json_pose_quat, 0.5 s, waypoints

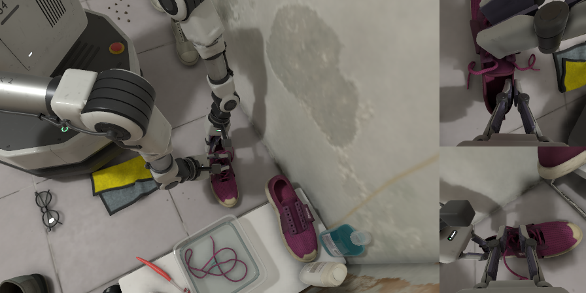R 602 -48 121, 57 59 -57, 42 -81 -42, 24. L 540 7 65, -7 -39 -92, -85 -46 25, 3. Camera 648 -360 947, -8 40 -91, 95 32 5
{"right": {"position": [0.602, -0.048, 0.121], "rotation": [0.287, -0.878, -0.122, -0.363], "gripper": 0.024}, "left": {"position": [0.540, 0.007, 0.065], "rotation": [0.189, 0.850, -0.486, 0.068], "gripper": 0.003}}

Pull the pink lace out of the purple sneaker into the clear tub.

{"right": {"position": [0.564, -0.063, 0.120], "rotation": [0.293, -0.850, -0.101, -0.426]}, "left": {"position": [0.539, 0.007, 0.063], "rotation": [0.190, 0.850, -0.486, 0.068], "gripper": 0.000}}
